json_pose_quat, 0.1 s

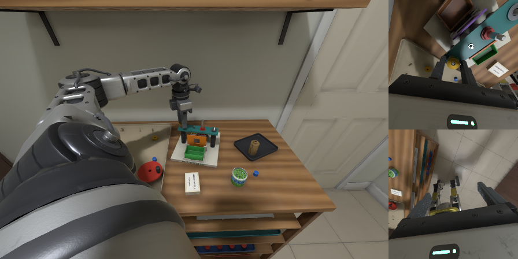R 361 -181 365, 0 0 -100, 0 -100 0, 110. L 371 530 131, 0 0 -100, -21 -98 0, 36. Base. Head 53 37. Camera 92 70 498, 48 64 -60, 80 -60 0
{"right": {"position": [0.361, -0.181, 0.365], "rotation": [0.000, 1.000, 0.000, 0.000], "gripper": 0.110}, "left": {"position": [0.371, 0.530, 0.131], "rotation": [0.001, -0.994, 0.107, 0.001], "gripper": 0.036}, "base": [0.000, 0.000, 0.000], "head": [0.930, 0.647]}

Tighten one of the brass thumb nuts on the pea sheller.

{"left": {"rotation": [0.000, -0.992, -0.124, 0.001]}, "head": [0.928, 0.647]}
